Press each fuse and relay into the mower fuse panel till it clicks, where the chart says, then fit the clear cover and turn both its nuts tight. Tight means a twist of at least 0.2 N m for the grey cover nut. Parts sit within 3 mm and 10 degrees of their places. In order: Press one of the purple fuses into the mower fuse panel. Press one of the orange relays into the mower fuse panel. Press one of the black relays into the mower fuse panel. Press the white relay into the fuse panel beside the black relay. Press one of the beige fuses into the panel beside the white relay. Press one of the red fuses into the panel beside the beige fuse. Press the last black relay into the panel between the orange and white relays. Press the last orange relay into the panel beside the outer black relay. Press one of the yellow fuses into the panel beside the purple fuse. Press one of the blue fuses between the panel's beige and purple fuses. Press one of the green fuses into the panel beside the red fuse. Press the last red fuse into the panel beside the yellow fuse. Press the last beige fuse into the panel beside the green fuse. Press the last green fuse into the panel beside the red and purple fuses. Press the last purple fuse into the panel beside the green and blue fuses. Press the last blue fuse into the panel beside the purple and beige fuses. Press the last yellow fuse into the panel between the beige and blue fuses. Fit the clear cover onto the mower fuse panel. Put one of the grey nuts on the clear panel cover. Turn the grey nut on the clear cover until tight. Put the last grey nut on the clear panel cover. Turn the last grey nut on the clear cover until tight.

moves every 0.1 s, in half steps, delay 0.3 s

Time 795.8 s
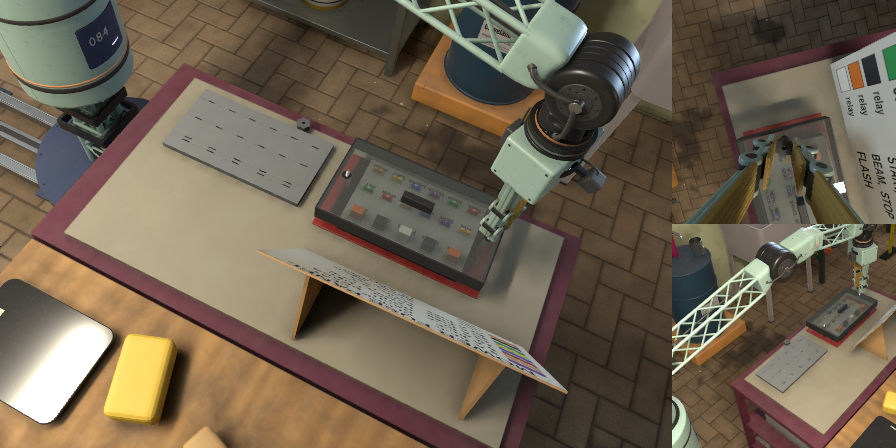C560 R583704368500600500426500433025e485613434

R500508500
R500510500
R500512500
R500512500
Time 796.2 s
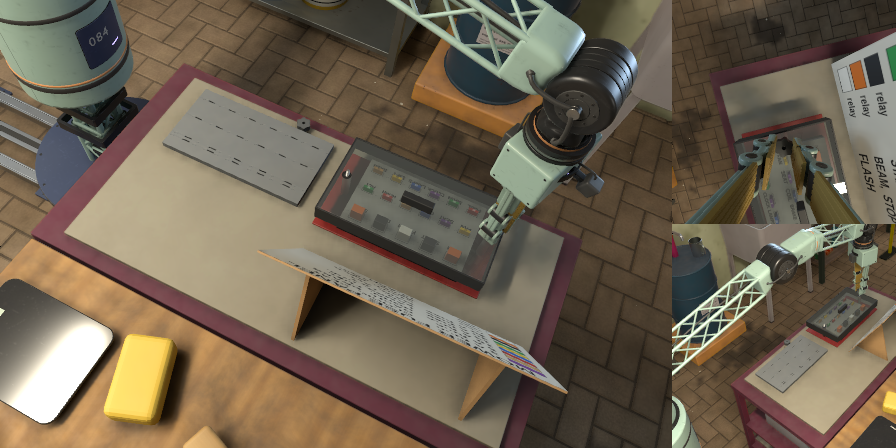C560 R583706368501600500426500433025e485614434

R502508501
R500504500
hold
hold
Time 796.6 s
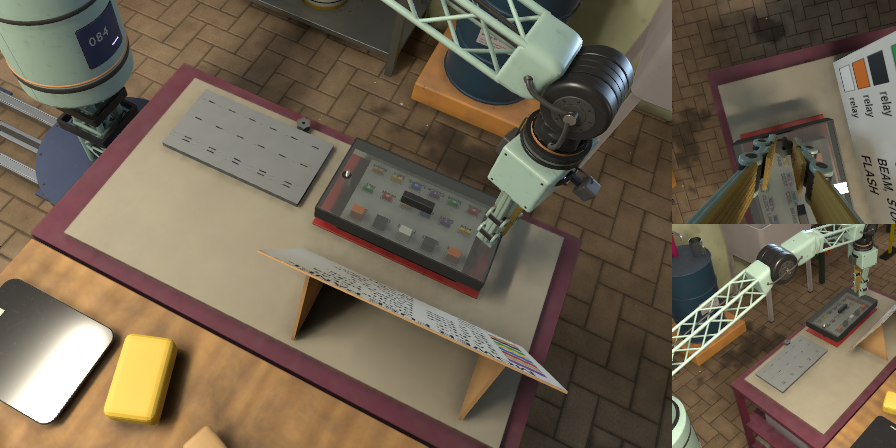C560 R583708368500600500426500433025e485615434

R500502500500534500500
R500502500500568500500
R500502500500586500500
R502502501500588500500
